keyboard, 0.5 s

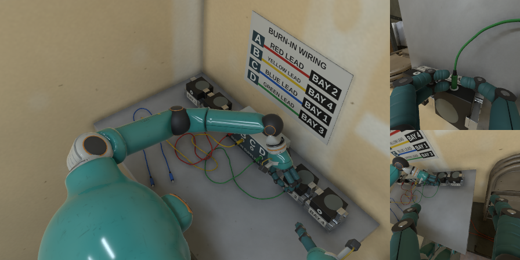R 297 847 405, 29 68 68, 75 28 -60, 126, tips 0 -75 146, 12 74 147, -12 74 147. L 299 1088 735, 28 88 -38, -50 47 72, 17, tips 0 18 129, 12 -17 131, -12 -17 131. Base. Camera 1148, 0 74 67, 100 0 0

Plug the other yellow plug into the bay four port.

L> a80 r27 w58 i5 q15 l3 x1
